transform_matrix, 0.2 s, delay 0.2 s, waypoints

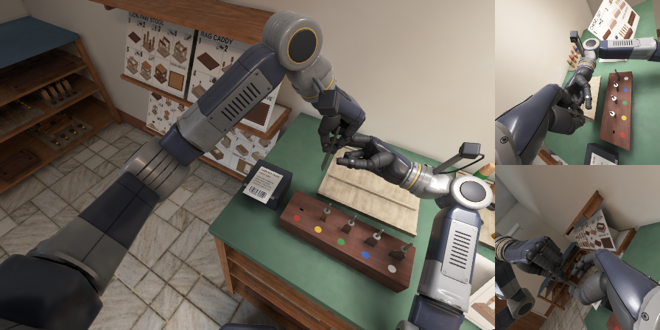R 467 -182 275, -13 99 0, 99 13 0, 21, tips 14 29 124, 24 64 125, 7 65 125, -10 42 59, -22 40 53. L 465 -156 301, -2 1 -100, -18 98 1, 0, tips 15 -38 124, 18 -52 126, 6 -44 64, -10 -41 57, -22 -41 52. Base. Camera 111 2 649, 65 3 -76, 4 -100 0
right matrix: 0.001 0.992 -0.129 0.467 -0.003 0.129 0.992 -0.182 1.000 0.000 0.004 0.275; gripper: 0.021; thumb: 0.014 0.029 0.124; index: 0.024 0.064 0.125; middle: 0.007 0.065 0.125; ring: -0.010 0.042 0.059; little: -0.022 0.040 0.053
left matrix: -0.983 -0.182 -0.017 0.465 -0.183 0.983 0.009 -0.156 0.015 0.012 -1.000 0.301; gripper: 0.000; thumb: 0.015 -0.038 0.124; index: 0.018 -0.052 0.126; middle: 0.006 -0.044 0.064; ring: -0.010 -0.041 0.057; little: -0.022 -0.041 0.052
base: 0.000 0.000 0.000

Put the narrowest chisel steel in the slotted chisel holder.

right matrix: 0.000 0.993 -0.122 0.467 -0.002 0.122 0.993 -0.186 1.000 0.000 0.002 0.275; gripper: 0.023; thumb: 0.015 0.028 0.124; index: 0.024 0.066 0.125; middle: 0.007 0.066 0.125; ring: -0.010 0.041 0.064; little: -0.022 0.039 0.058
left matrix: -0.983 -0.182 -0.017 0.465 -0.183 0.983 0.009 -0.156 0.015 0.012 -1.000 0.302; thumb: 0.017 -0.050 0.120; index: 0.019 -0.040 0.121; middle: 0.006 -0.045 0.062; ring: -0.011 -0.042 0.057; little: -0.022 -0.042 0.051
